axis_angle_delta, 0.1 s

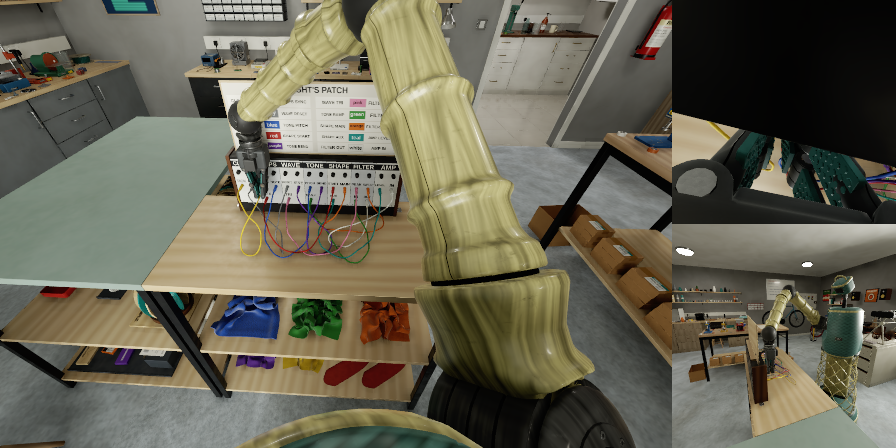R 864 -313 122, 0 0 -100, -65 -76 0, 8. Base. Head -37 40. Camera 118 -51 622, 61 -46 -65, -60 -80 0

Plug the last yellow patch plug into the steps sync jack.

position: 0.2 -0.1 0.0; rotation: -0.03 -0.75 0.66 0.4; gripper: 0.0
base: 0.0 0.0 0.0
